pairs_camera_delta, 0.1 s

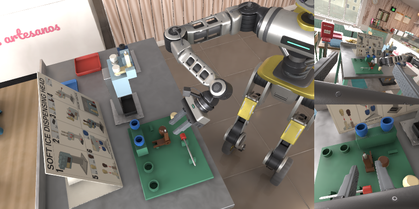R 64 78 872, -68 61 40, -29 -73 62, 34. L 561 23 467, -98 4 19, 7 -83 55, 110. Camera 833, -11 -62 -78

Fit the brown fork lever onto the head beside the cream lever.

R: position x=-15 y=+12 z=+9 rotation rx=+0.1 ry=+0.0 rz=+0.0 | L: position x=+0 y=+0 z=+0 rotation rx=+0.0 ry=-0.1 rz=-0.1
